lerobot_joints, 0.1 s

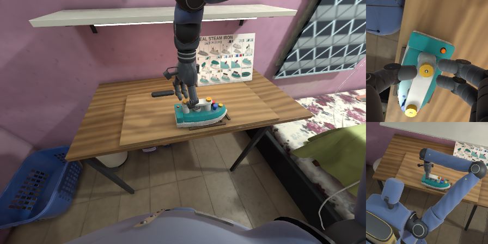R joints 129 22 -105 124 -70 29 165, 560 8 138, 0 0 -100, 89 46 0, 30, tips 0 -27 158, 15 26 160, -15 26 160. Torso joints 465. Base. Head 3 48. Camera 135 0 479, 67 3 -75, 5 -100 0
{"j1.pos": 128.9, "j2.pos": 22.0, "j3.pos": -105.1, "j4.pos": 124.2, "j5.pos": -69.6, "j6.pos": 29.2, "j7.pos": 165.3, "grip.pos": 20, "thumb_x.pos": 0.0, "thumb_y.pos": -27.2, "thumb_z.pos": 158.4, "index_x.pos": 15.2, "index_y.pos": 25.5, "index_z.pos": 160.1, "middle_x.pos": -15.2, "middle_y.pos": 26.1, "middle_z.pos": 160.3, "t1.pos": 465.0, "forward.pos": 0.0, "left.pos": 0.0, "turn_left.pos": 0.0, "pan.pos": 2.6, "tilt.pos": 47.9}

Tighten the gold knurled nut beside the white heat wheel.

{"j1.pos": 130.6, "j2.pos": 20.5, "j3.pos": -105.6, "j4.pos": 121.1, "j5.pos": -69.1, "j6.pos": 28.5, "j7.pos": 156.4, "grip.pos": 32, "thumb_x.pos": 0.0, "thumb_y.pos": -35.9, "thumb_z.pos": 158.4, "index_x.pos": 15.2, "index_y.pos": 34.3, "index_z.pos": 160.0, "middle_x.pos": -15.2, "middle_y.pos": 35.1, "middle_z.pos": 160.3, "t1.pos": 465.4, "forward.pos": 0.0, "left.pos": 0.0, "turn_left.pos": 0.0, "pan.pos": 2.6, "tilt.pos": 47.9}
